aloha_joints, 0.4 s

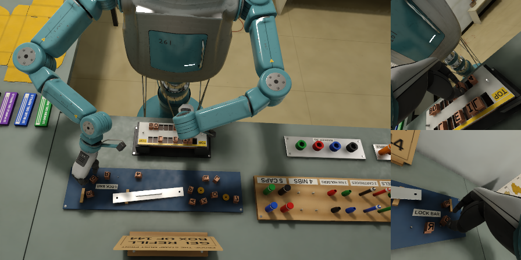R joints 68 45 -77 99 31 -83 90, 556 -275 55, 0 0 -100, 83 -55 0, 14, tips 15 27 124, 15 67 125, 6 44 74. L joints 87 14 -97 85 117 -91 -110, 364 41 92, 0 -2 -100, 100 2 0, 6, tips 15 -32 124, 15 -60 126, 7 -45 63. Torso joints 308. Base. Camera 860 -15 1017, -46 9 -89, 0 100 10
[1.517, 0.238, -1.693, 1.476, 2.034, -1.582, -1.916, 0.06, 0.015, -0.032, 0.124, 0.015, -0.060, 0.126, 0.007, -0.045, 0.063, 1.182, 0.782, -1.352, 1.721, 0.544, -1.452, 1.574, 0.14, 0.015, 0.027, 0.124, 0.015, 0.067, 0.125, 0.006, 0.044, 0.074, 0.308, 0.000, 0.000, 0.000]

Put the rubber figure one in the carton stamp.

[1.500, 0.234, -1.699, 1.464, 2.019, -1.574, -1.926, 0.00, 0.016, -0.040, 0.122, 0.017, -0.052, 0.123, 0.007, -0.045, 0.063, 1.182, 0.782, -1.353, 1.721, 0.544, -1.452, 1.574, 0.14, 0.015, 0.027, 0.124, 0.015, 0.067, 0.125, 0.006, 0.044, 0.074, 0.308, 0.000, 0.000, 0.000]
